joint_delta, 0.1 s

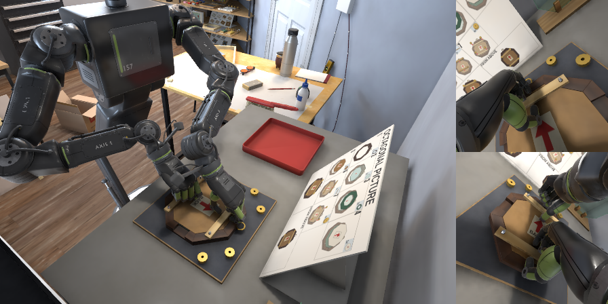R joints 47 44 -71 119 25 -76 64, 448 -134 22, 0 0 -100, 99 13 0, 16, tips 17 25 106, 17 68 107, 6 44 74, -10 40 66, -21 39 60. L joints 71 -10 -91 52 37 -71 81, 587 -108 22, 0 0 -100, -99 -14 0, 15, tips 17 -25 107, 18 -68 107, 6 -43 75, -10 -40 66, -22 -40 60. Torso joints 462. Base. Camera 876 -457 632, -50 59 -64, 75 67 4

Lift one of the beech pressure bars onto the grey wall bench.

R498500499498499502500501t500500500i500500501m501500500r499500500l500500500 L498499499495500503499501t500500500i500499501m500500499r500500500l500500499 B500500500
